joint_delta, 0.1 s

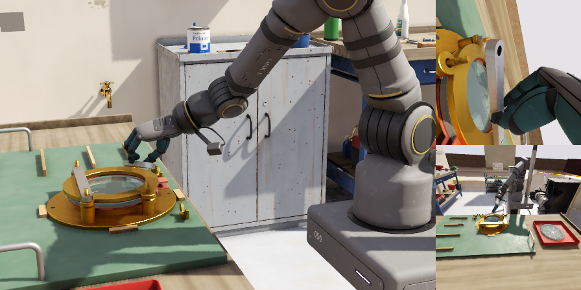R joints -20 21 -63 130 137 34 -167, 451 -273 105, 28 -50 -82, 95 4 30, 9, tips 15 26 104, 14 53 106, 4 44 102. Torso joints 530. Base. Camera 644 873 476, -28 -92 -29, -95 30 -1

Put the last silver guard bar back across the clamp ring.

R499499499499500497500491t502522491i503479491m500500500 B500500500
